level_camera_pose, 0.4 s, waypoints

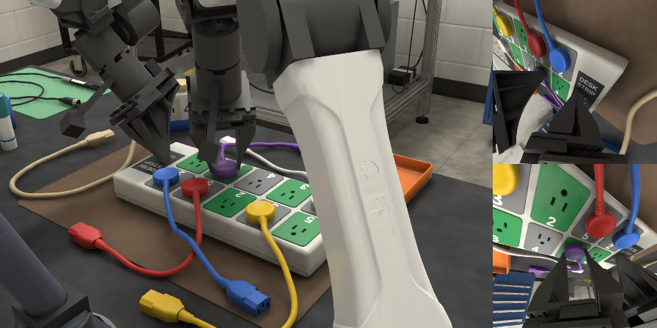R -45 363 690, -3 94 35, -100 0 -8, 34. L -134 369 728, 58 80 -12, -66 56 50, 0. Camera 419, -2 47 88, 100 4 0
R489591423497594535400500492034 L466592432558580488434556550000

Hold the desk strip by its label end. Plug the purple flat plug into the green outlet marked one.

R489591422497594535400500492049
